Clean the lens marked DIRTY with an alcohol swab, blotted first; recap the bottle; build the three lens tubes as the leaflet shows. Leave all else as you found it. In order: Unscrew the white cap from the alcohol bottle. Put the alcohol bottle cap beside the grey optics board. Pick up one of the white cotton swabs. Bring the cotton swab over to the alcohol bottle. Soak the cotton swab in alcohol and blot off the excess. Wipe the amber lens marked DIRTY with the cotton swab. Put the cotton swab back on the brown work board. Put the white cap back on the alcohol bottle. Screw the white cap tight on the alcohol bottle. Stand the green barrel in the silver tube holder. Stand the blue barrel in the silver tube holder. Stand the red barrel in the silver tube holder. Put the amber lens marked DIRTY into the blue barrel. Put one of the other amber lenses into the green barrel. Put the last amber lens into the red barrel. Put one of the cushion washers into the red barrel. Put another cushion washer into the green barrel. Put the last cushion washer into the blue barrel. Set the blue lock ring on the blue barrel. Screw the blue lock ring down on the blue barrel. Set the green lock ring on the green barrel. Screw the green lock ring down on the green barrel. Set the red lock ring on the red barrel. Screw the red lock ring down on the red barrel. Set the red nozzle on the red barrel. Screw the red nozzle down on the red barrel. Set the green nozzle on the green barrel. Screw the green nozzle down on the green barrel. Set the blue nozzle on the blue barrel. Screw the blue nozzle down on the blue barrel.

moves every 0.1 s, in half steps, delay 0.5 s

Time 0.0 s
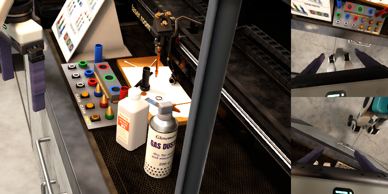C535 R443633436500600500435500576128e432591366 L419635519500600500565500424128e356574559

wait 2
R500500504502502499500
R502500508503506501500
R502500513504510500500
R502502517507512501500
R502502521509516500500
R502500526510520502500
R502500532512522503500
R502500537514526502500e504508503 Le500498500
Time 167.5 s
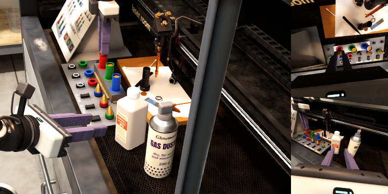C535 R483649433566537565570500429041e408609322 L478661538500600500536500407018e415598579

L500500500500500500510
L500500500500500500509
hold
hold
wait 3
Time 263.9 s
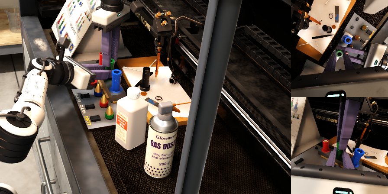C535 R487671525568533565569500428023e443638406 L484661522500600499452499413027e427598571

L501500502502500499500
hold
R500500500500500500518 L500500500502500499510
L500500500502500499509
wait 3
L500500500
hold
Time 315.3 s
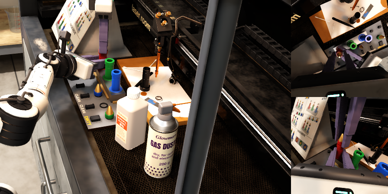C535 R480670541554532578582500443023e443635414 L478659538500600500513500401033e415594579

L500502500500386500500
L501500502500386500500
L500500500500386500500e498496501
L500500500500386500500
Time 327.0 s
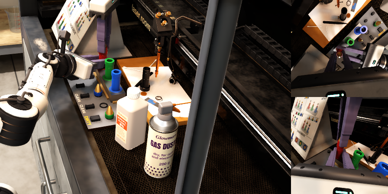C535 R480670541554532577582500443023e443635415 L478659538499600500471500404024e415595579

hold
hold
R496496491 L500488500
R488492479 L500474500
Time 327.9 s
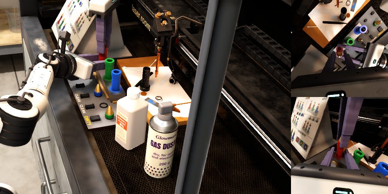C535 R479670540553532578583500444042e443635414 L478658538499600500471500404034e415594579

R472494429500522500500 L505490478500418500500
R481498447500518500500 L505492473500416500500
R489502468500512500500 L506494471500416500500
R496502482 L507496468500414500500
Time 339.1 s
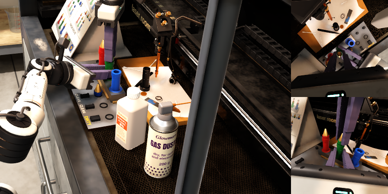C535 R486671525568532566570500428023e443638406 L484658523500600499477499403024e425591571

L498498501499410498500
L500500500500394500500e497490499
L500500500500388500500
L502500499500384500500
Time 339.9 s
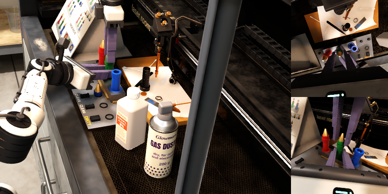C535 R486671525568532566570500428023e443638406 L484658523500600500534500406034e425590571

L500500500500386500500e497488499
L500500500500386500500
L499500498500384500500
L500500500500384500500
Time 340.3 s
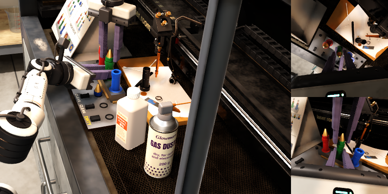C535 R486671525568532566570500428023e444638406 L484658523500600500594500465034e425588570

L500500500500384500500e498488496
L500500500500384500500
L500500500500386500500
L500500500500386500500e498488496
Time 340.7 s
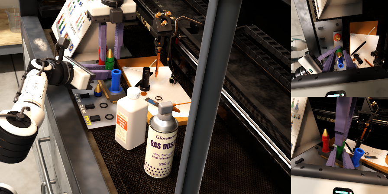C535 R486671525568532566570500428023e443638406 L484658523500600500587500549034e425586570

L500500500500384500500
L500500500500384500500
L500500500500386500500
L500500500500388500500e499484494
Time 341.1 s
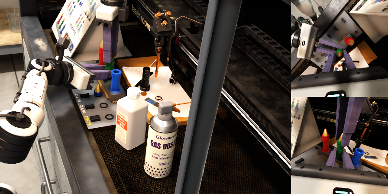C535 R486671525568532566570500428023e443638406 L484658523500600500517500599034e425585569

L500500500501402502500
L500500500500422500481
L500500500500456500500
L500500500500486500500
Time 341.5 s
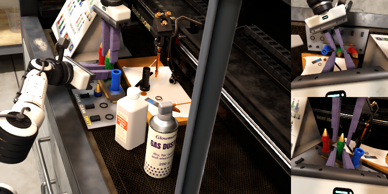C535 R486671525568532566570500428023e444638406 L484658523500600500435500576034e424583569

hold
L500500500500500500500
hold
hold
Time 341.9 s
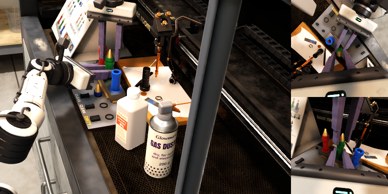C535 R486671525568532566570500428023e444638406 L484658523500600500401500513034e424580568

hold
L500500500500532500500
L500498500500566500500
L500498500500590500500
L500500500500606500500e501506502
L500500500500614500500
L500498500500616500500
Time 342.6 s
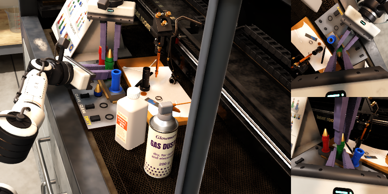C535 R486671525568532566570500428023e444638406 L484658523500600500400500507024e424580568

L498500501500616500500
L500500500500616500500e501506502
L500500500502614499500
L501498502502614499500
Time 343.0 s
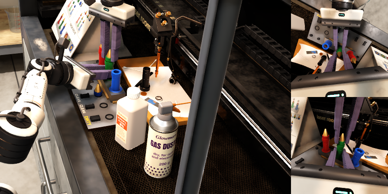C535 R486671525568532566570500428023e444638406 L484658523500600500424500565024e424582569

L499498503500616500500
L499500503500616500500e501506502
L499500503502616499500
L501500502502616499500
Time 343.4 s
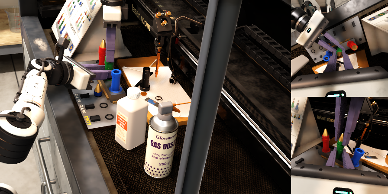C535 R486671525568532566570500428023e444638406 L484658523500600499502501600024e425584569

L501500502502614499500e502502499
L501498502502614499500
L501498502502616499500
L501500502500616500500
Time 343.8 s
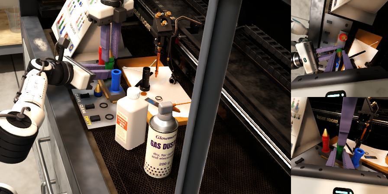C535 R486670525568532566570500428023e444638406 L484658523500600499578501563024e425587570

L501500502500614500500
L501500502502614499500e500500500
L500498500502616499500
L500498500502614499500
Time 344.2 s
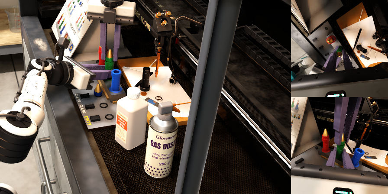C535 R486670525568532566570500428023e444638406 L484658523500600500598500481024e425588570

L500500500500598500500
L501500502500578500510
L501498502500544500500
L501498502500514500500
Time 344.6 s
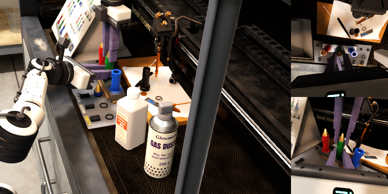C535 R486671525568533566570500428023e444638406 L484658523500600499548500412024e425590571

L499500498500502500500
L499500498500494500500
L500500500500468500500e499490498
L500500500500438500500
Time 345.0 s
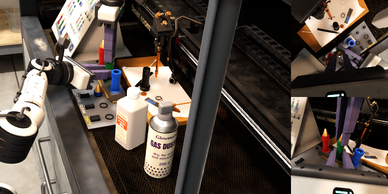C535 R486671525568532566570500428023e443638406 L484658523499600500477500403024e426591571

L500500500500410500500
L500502500500394500500
L500502500500386500500e499492498
L500500500500384500500
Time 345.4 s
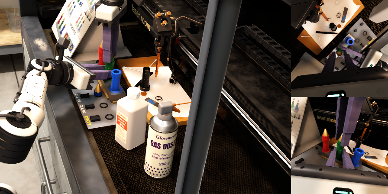C535 R486671525568532566570500428023e443638406 L484658523500600500472500404034e426592571

L500498500500384500500
L500500500500386500500e499490498
L500500500500386500500
L499500498500384500500
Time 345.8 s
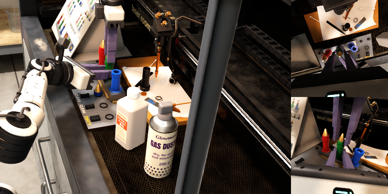C535 R486671525568532566570500428023e443638406 L484658523500600500533500406034e426590571

L500500500500384500500
L500500500500386500500e498486496
L500500500500384500500
L500500500500384500500
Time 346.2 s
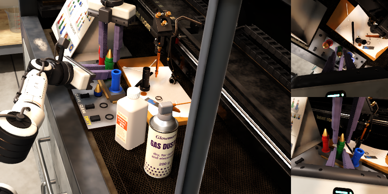C535 R486671525568532566570500428023e443638406 L484658523500600500594500465034e425588570

L500500500500386500500
L500500500499386498500e497492499
L502500499499384498500
L500500500500384500500
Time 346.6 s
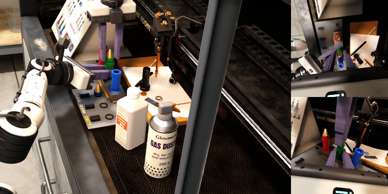C535 R486671525568532566570500428023e443638406 L484658523500600500587500550034e425586570

L500500500501384502500e500488496
L500500500500384500500
L500500500500386500500e498488496
L498500501500388500500
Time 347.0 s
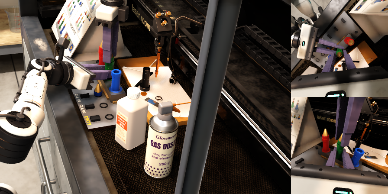C535 R486671525568532566570500428023e443638406 L484658523500600500518500598034e425585570

L500500500500402500500
L500500500500422500481e500490496
L502500499500456500500
L500500500500486500500
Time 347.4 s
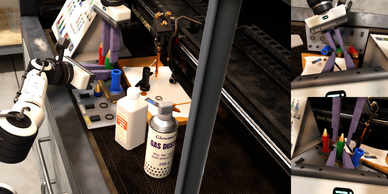C535 R486671525568532566570500428023e443638406 L484658523500600500435500576034e425583569

hold
hold
hold
L500500500500532500500
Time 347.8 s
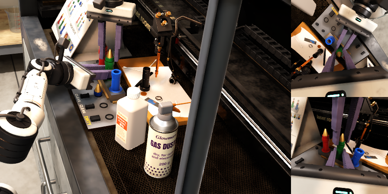C535 R486671525568532566570500428023e443638406 L484658523500600500401500513034e424581568

L500500500500566500500
L500500500500590500500
L500500500500606500500e501506502
L500500500500614500500
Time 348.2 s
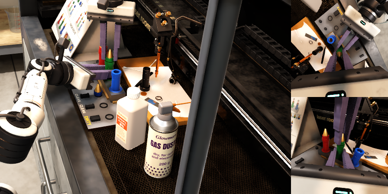C535 R486671525568532566570500428023e443638406 L484658523500600500400500507024e424580568

L500500500500616500500
L501500502500616500500
L501500502500614500500e501506502
L501500502502614499500
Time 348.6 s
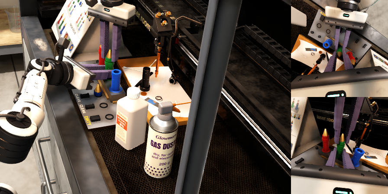C535 R486671525568532566570500428023e443638406 L484658523500600500418500557024e424582569

L500500500502616499500
L498500501502616499500
L499500503502616499500e499506503
L499500503500614500500
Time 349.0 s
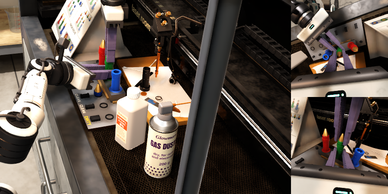C535 R486671525568532566570500428023e443638406 L484658523500600499491501600024e425585569

L501500502502614499500
L501500502502616499500e502502499
L501500502502616499500
L501500502502616499500
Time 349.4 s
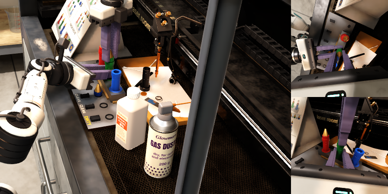C535 R486671525568532566570500428023e443639406 L484658523500600499570500571024e425587570

L501500502500616500500
L501500502500614500500e499506503
L501500502499614498500
R500500500 L500500500501616497500
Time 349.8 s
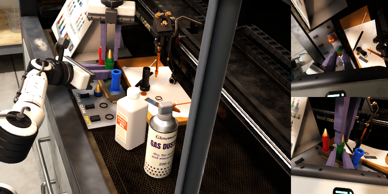C535 R486671525568532566570500428023e443638406 L484658523500600500600500491024e425588570

L500500500502612499500e500502500
L500500500500598500500
L500500500500578500510
L500500500500546500509
